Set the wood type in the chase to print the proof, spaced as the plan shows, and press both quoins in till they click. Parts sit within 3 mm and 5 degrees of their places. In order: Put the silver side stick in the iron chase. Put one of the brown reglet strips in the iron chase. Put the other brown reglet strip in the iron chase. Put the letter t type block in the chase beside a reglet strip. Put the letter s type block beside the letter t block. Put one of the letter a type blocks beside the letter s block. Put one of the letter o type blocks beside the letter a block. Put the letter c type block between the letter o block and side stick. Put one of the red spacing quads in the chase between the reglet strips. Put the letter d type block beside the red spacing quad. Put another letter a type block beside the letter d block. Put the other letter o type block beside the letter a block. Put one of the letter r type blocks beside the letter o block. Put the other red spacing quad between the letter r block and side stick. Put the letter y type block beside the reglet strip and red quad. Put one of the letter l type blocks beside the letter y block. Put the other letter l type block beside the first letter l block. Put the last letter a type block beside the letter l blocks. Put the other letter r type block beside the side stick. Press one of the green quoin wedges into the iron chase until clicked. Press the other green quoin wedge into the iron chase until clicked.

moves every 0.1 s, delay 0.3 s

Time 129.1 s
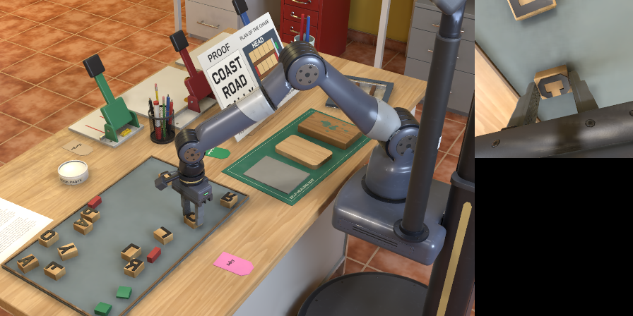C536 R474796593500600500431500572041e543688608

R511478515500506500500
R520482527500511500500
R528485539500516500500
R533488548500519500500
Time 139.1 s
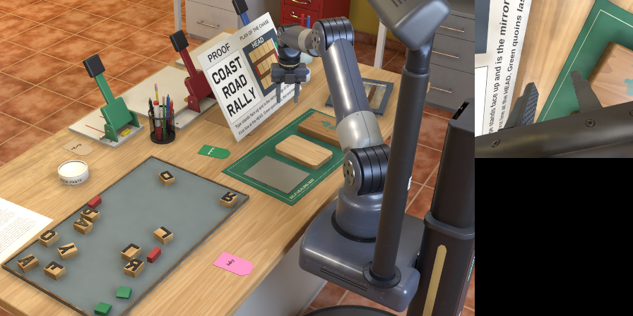C536 R540784721500600500600500502046e559691643

B499565500
B499561500
B499557500
B499551500
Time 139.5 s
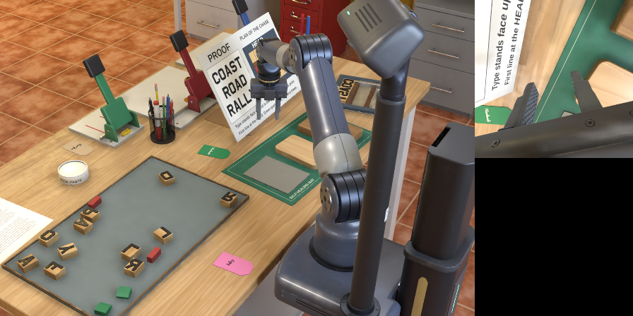C536 R523784695500600500600500502046e543691617

B499545500
B500537500
B500530500
B500522500
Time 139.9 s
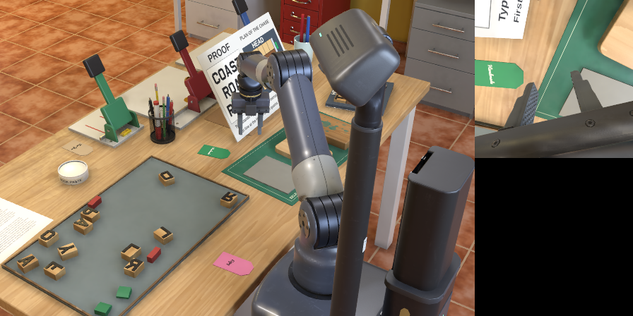C536 R510784675500600500600500502046e531691598

B499514500
hold
hold
hold
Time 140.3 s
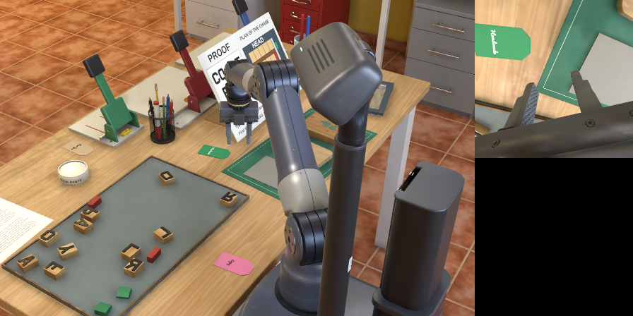C536 R503784664500600500600500502046e525691589

hold
hold
R495498497500499500500
R489497493500497500500
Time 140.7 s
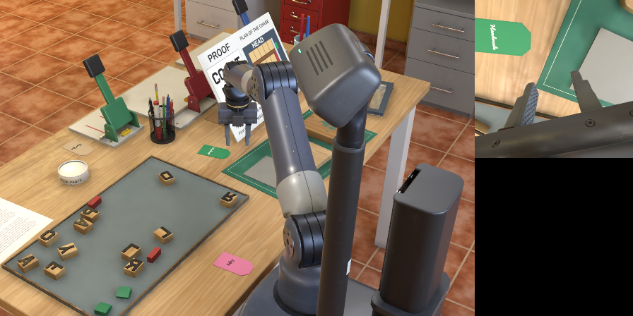C536 R503784664500600500600500502046e525691589

R479496488500493500500
R469495483500490500503
R459494479500487500500
R453494475500485500500
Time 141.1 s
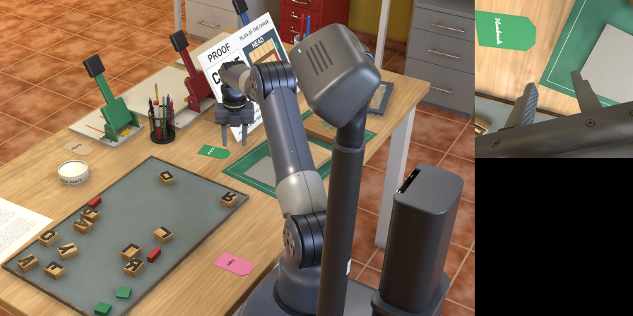C536 R498783662500600500600500508046e523690588

R448494472500484500500
R448496473500484501503
R447497472500484501500
R449498473500484500500
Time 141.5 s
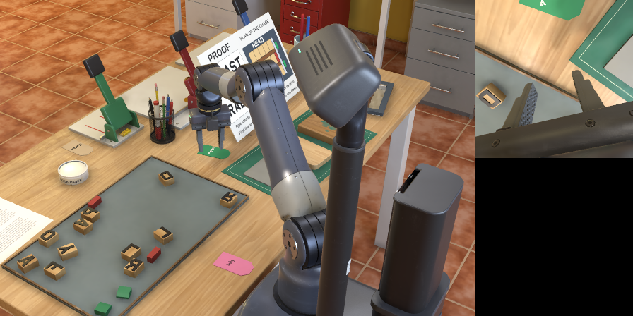C536 R475780650501600500595500532052e513688582

R448500473500483500500
R449502473500484501500
R449502473500484501500
R448503473500484500503
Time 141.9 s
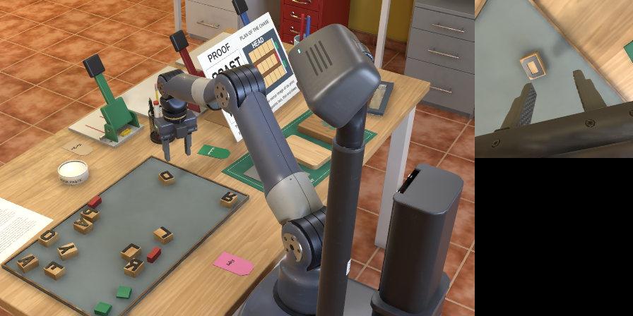C536 R455780639501600500585500552052e502689577

R447506472500483500500
R448507473500483501500
R451507474500484501500
R452508474500485500500
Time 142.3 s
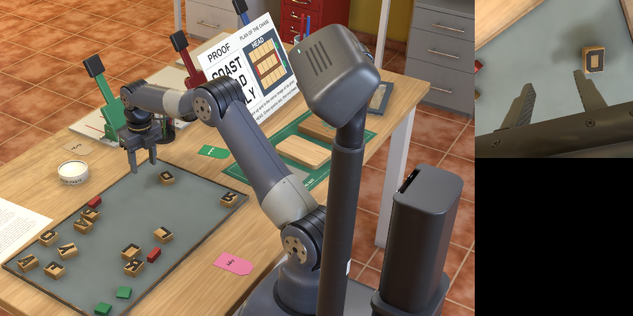C536 R431782627501600500569500572055e490696572

R457509477500487500500
R466508482500489501500
R477505488500492501500
R486502493500496501500
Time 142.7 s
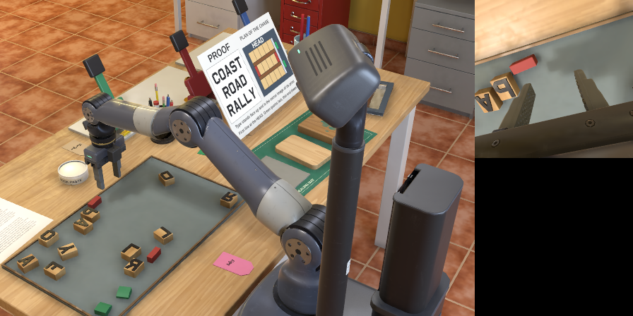C536 R411786616501600500552500586055e478708568

R494500497
hold
R501499500500500500500
hold
